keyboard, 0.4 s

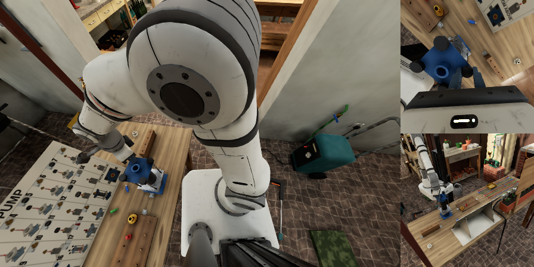R -284 520 200, 0 100 0, -74 1 67, 25. Base. Camera 788, 0 85 52, 100 0 0

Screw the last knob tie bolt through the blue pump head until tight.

> s1 e28 x25
